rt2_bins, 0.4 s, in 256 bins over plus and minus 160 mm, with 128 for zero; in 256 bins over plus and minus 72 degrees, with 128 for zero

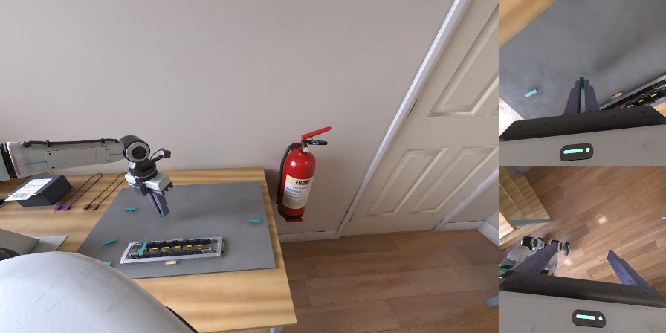R 341 -378 294, 0 0 -100, 0 -100 0, 128. L 331 523 52, 0 -1 -100, 22 -98 1, 9. Base. Head 31 37. Camera 144 45 560, 68 42 -60, 52 -85 0

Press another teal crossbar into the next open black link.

0 128 128 128 128 128 128 0 91 96 144 116 124 147 255 128 128 128 128 128
